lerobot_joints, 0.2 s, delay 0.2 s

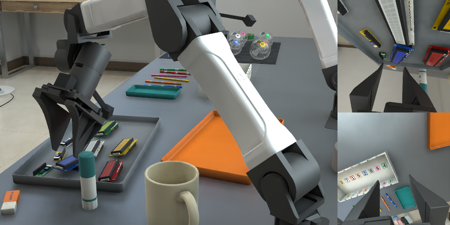R joints 0 25 76 80 89 0, 397 -296 114, -1 2 -100, -1 100 2, 75. L joints 18 45 62 81 131 106, 502 242 49, 10 66 -74, -99 11 -4, 51. Camera -25 872 401, 42 -85 -33, -90 -44 -1
{"right_j1.pos": 0.2, "right_j2.pos": 25.0, "right_j3.pos": 75.5, "right_j4.pos": 80.0, "right_j5.pos": 88.9, "right_j6.pos": -0.2, "right_grip.pos": 100, "left_j1.pos": 17.9, "left_j2.pos": 45.0, "left_j3.pos": 61.8, "left_j4.pos": 81.2, "left_j5.pos": 131.3, "left_j6.pos": 105.8, "left_grip.pos": 68}

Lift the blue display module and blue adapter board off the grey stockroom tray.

{"right_j1.pos": 0.2, "right_j2.pos": 25.0, "right_j3.pos": 75.5, "right_j4.pos": 80.0, "right_j5.pos": 88.9, "right_j6.pos": -0.2, "right_grip.pos": 100, "left_j1.pos": 18.0, "left_j2.pos": 46.9, "left_j3.pos": 63.8, "left_j4.pos": 78.7, "left_j5.pos": 131.2, "left_j6.pos": 104.3, "left_grip.pos": 68}
